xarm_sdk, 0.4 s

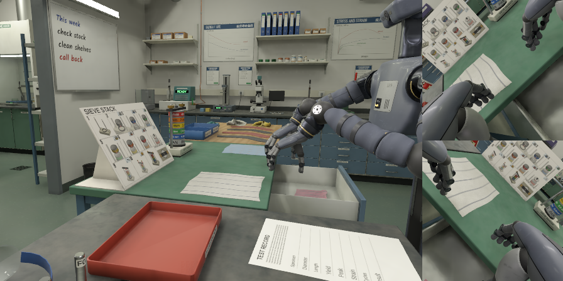R 491 -21 884, -1 0 -100, 100 5 -1, 80, tips 15 -1 124, 21 94 125, 4 94 125, -13 95 122, -27 92 108. L 507 160 883, 0 0 -100, -94 35 0, 80, tips 15 1 124, 21 -94 125, 4 -95 126, -12 -95 122, -27 -95 107. Base. Camera 714 1139 1150, 5 -98 -18, -100 -6 1
right.set_servo_cartesian([491.3, -21.0, 884.1, -179.7, -0.2, 93.0])
right.set_gripper_position(711)
right.move_thumb(14.6, -1.1, 124.5)
right.move_index(21.3, 94.1, 125.5)
right.move_middle(3.8, 94.3, 125.3)
right.move_ring(-12.7, 95.0, 121.5)
right.move_little(-27.0, 91.8, 108.2)
left.set_servo_cartesian([506.7, 160.4, 883.1, 179.8, 0.2, -110.3])
left.set_gripper_position(711)
left.move_thumb(14.7, 0.9, 124.3)
left.move_index(21.0, -94.3, 125.3)
left.move_middle(4.0, -94.6, 125.6)
left.move_ring(-12.2, -94.7, 121.7)
left.move_little(-27.2, -95.2, 106.6)
base.move(0.0, 0.0, 0.0)

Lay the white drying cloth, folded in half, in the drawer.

right.set_servo_cartesian([546.2, 5.4, 884.8, -179.9, -0.1, 90.2])
right.move_thumb(14.7, -1.0, 124.5)
right.move_index(21.2, 94.3, 125.5)
right.move_middle(3.9, 94.7, 125.2)
right.move_ring(-12.7, 95.2, 121.5)
right.move_little(-27.5, 94.9, 106.6)
left.set_servo_cartesian([568.8, 185.4, 885.7, 180.3, 0.0, -113.1])
left.set_gripper_position(710)
left.move_thumb(14.8, 0.8, 124.3)
left.move_index(21.0, -94.5, 125.2)
left.move_middle(4.0, -94.8, 125.7)
left.move_ring(-12.2, -94.9, 121.7)
left.move_little(-27.1, -95.3, 106.6)
